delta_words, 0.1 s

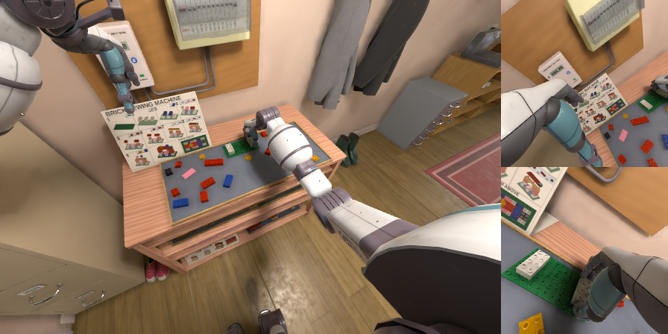R 5 684 740, -1 100 1, -42 -1 91, 57, tips 21 19 153, 34 96 154, 10 96 153. L -324 250 457, 0 100 0, 33 0 -94, 119, tips 22 14 152, 30 -130 154, 6 -130 154. Camera 1497, 0 78 62, 100 0 0

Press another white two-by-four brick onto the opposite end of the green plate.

R left 1 down 3 tipnear 1 close 15t504538491i498482497m499482496 L up 2 away 3 tipaway 0
